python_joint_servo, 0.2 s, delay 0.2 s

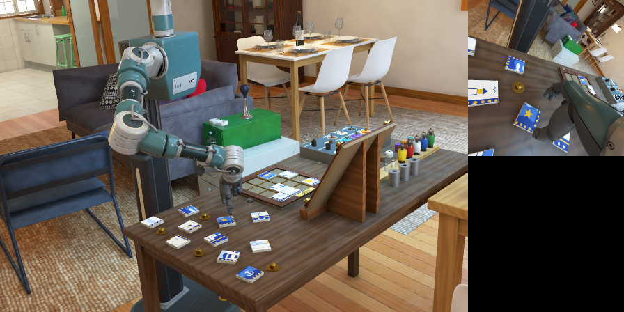R joints 55 51 -88 96 104 -68 -98, 372 -137 837, 0 0 -100, -68 73 0, 70, tips 15 4 124, 24 89 125, 6 89 126, -10 41 66, -21 39 59. Torso joints 793. Base. Camera 1354 -1438 1605, -55 76 -34, 82 56 -7
arm.servo_j([0.962, 0.883, -1.538, 1.679, 1.811, -1.188, -1.711])
arm.gripper.move(0.070)
arm.move_thumb(0.015, 0.004, 0.124)
arm.move_index(0.024, 0.089, 0.125)
arm.move_middle(0.006, 0.089, 0.126)
arm.move_ring(-0.010, 0.041, 0.066)
arm.move_little(-0.021, 0.039, 0.059)
torso.move(0.793)
base.move(0.000, 0.000, 0.000)

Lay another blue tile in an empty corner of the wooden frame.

arm.servo_j([0.945, 0.888, -1.539, 1.635, 1.812, -1.215, -1.797])
arm.gripper.move(0.071)
arm.move_middle(0.006, 0.090, 0.125)
arm.move_ring(-0.010, 0.041, 0.065)
arm.move_little(-0.021, 0.040, 0.059)
